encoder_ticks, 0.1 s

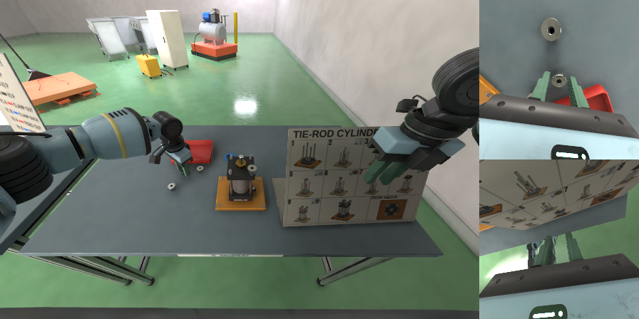R joints 113 64 -68 120 99 -107 -119, 417 -309 220, 0 1 -100, -7 -100 -1, 26. L joints 113 31 -102 71 92 -77 1, 607 224 26, 0 0 -100, 64 77 0, 36. Torso joints 415. Base. Head 0 45. Camera 191 0 504, 71 0 -71, 0 -100 0
3338,2777,1273,3411,3177,830,690,26,3331,2396,890,2860,3090,1175,2062,36,415,0,0,2048,2051,2560

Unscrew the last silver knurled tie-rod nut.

3338,2777,1273,3411,3177,830,690,26,3333,2397,891,2862,3092,1172,2063,36,415,0,0,2048,2051,2560
